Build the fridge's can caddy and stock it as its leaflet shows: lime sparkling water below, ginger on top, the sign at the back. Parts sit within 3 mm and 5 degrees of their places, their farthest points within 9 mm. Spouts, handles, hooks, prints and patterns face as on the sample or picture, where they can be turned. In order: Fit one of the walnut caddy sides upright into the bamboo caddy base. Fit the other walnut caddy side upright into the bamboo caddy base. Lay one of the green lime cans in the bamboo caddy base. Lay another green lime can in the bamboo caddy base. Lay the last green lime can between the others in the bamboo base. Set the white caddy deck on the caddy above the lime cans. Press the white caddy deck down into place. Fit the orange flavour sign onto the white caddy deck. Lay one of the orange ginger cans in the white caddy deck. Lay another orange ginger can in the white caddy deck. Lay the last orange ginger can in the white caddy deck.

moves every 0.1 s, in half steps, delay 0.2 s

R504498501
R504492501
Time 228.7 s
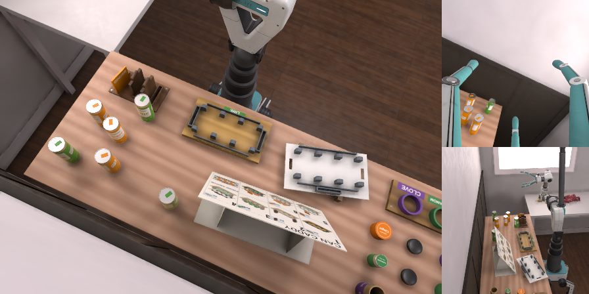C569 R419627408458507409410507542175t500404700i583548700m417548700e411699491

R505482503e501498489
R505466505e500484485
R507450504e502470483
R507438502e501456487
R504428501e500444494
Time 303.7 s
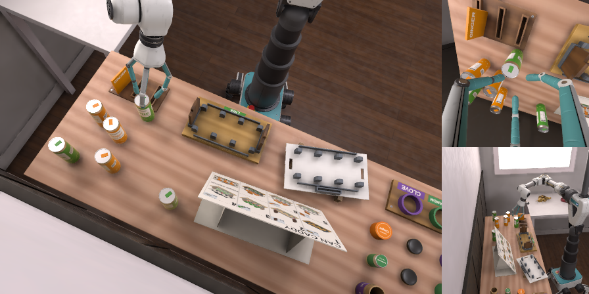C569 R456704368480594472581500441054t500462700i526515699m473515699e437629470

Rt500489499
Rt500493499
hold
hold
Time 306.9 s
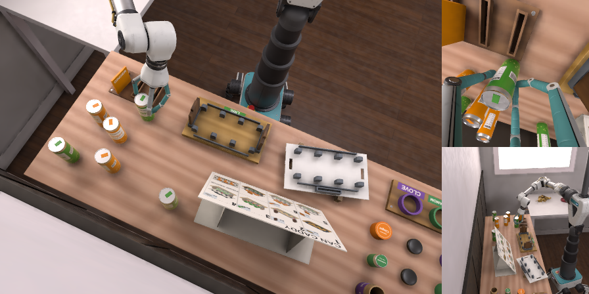C569 R457729368480594472581500441031t500446700i505503696m495503696e437635467

R509426504501484506500
R516422504502474510500
R518428508503466512500
R522436507503460514500
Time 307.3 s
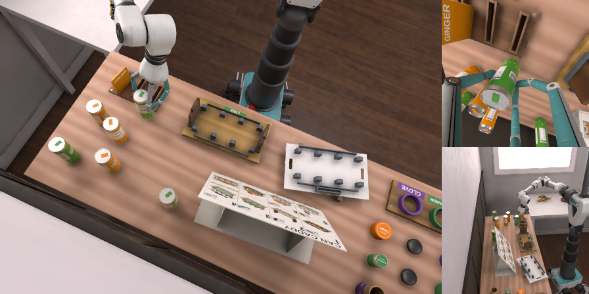C569 R457720368480594472584502446031t500446700i505503696m495503696e437632469

R522444507505456513500
R524452506505456513500
R526456504505456513500
R528460505503456514500
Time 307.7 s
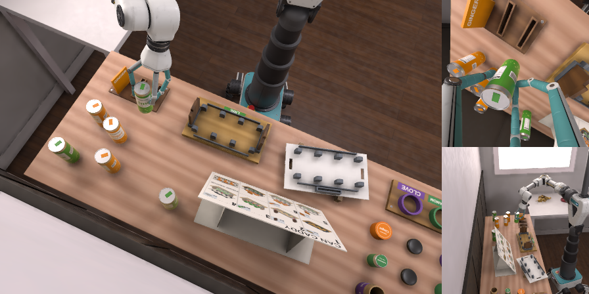C569 R460709369480593469594509468031t500446700i505503696m495503696e437629471

R530462505503456514500
R532464504503456514500
R535468501506456515500
R537472499506456515500
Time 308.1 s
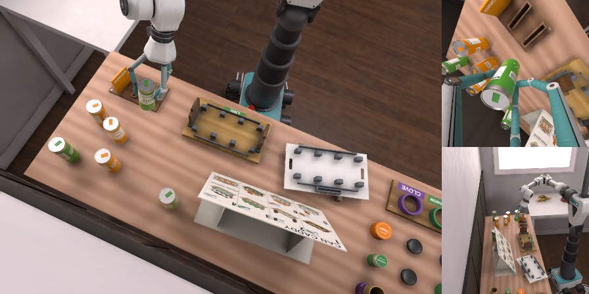C569 R466702370482592466598518497031t500446700i505503696m495503696e437628472

R541474498503456514500
R539478500503456514500
R541482500503456514500
R541486498503456514500
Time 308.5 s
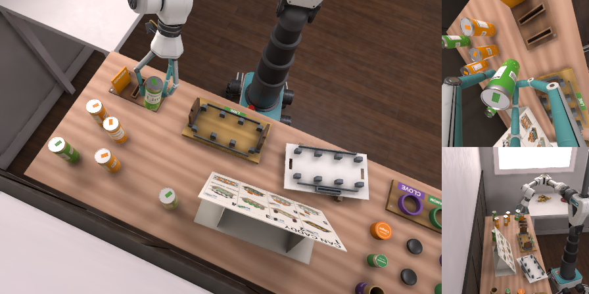C569 R472698369484592464594526524031t500446700i505503696m495503696e437629471

R542488496503456514500
R542492496505456513500
R540494496505456513500e498502484
R540496496503456514500e500498485
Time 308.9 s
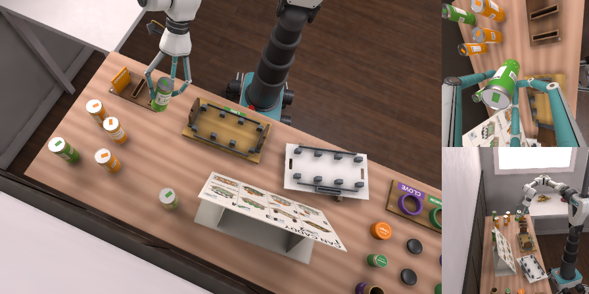C569 R478697368486591462583532545031t500446700i505503696m495503696e437631467

R540496494503456514500
R540498496503456514500
R540502494503456514500
R537502493503456514500
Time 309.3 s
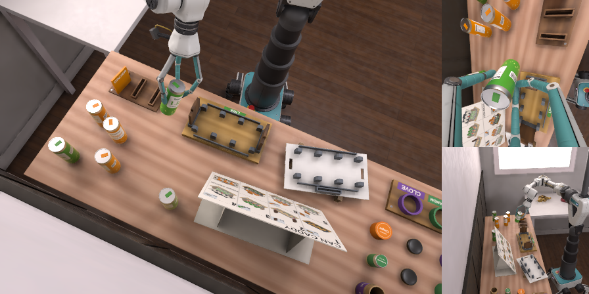C569 R484697367489592461566536566031t500446700i505503696m495503696e437632463

R537504493503456514500
R537504493503456514500
R537506491503458514500
R535506491503458514500
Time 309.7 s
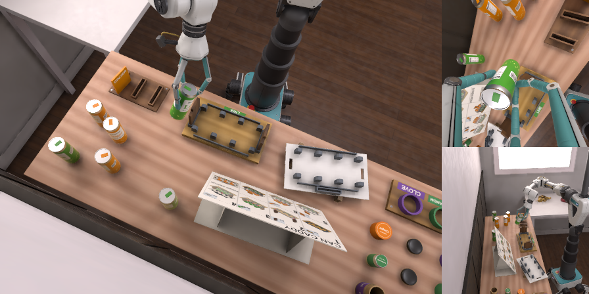C569 R492698365492592461539539583031t500446700i505503696m495503696e437634458

R534506489503456514500
R534506489503456514500
R536506489503456514500
R536506487503456514500
